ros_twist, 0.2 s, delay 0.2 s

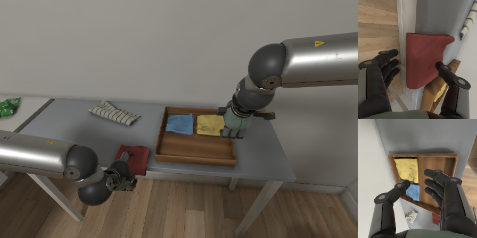R 588 -124 150, 50 0 -87, -87 0 -50, 30, tips 0 -25 145, 23 22 147, 0 23 147, -23 23 147. L 490 222 -6, 71 0 -71, 71 -1 71, 81, tips 0 50 145, 23 -48 146, 0 -49 147, -23 -48 146. Base. Camera 139 8 553, 75 7 -65, 9 -100 0

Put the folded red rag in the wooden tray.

right_twist: {linear: {x: 0.000, y: 0.000, z: 0.000}, angular: {x: 0.00, y: 0.00, z: 0.00}}
right_gripper: {position: 0.031}
right_thumb: {thumb_x: 0.000, thumb_y: 0.000, thumb_z: 0.000}
right_index: {index_x: 0.000, index_y: 0.000, index_z: 0.000}
right_middle: {middle_x: 0.000, middle_y: 0.000, middle_z: 0.000}
right_ring: {ring_x: 0.000, ring_y: 0.000, ring_z: 0.000}
left_twist: {linear: {x: 0.011, y: -0.002, z: 0.005}, angular: {x: -0.02, y: 0.00, z: 0.00}}
left_gripper: {position: 0.081}
left_thumb: {thumb_x: 0.000, thumb_y: 0.000, thumb_z: 0.000}
left_index: {index_x: 0.000, index_y: 0.000, index_z: 0.000}
left_middle: {middle_x: 0.000, middle_y: 0.000, middle_z: 0.000}
left_ring: {ring_x: 0.000, ring_y: 0.000, ring_z: 0.000}
cmd_vel: {linear: {x: 0.000, y: 0.000}, angular: {z: 0.00}}
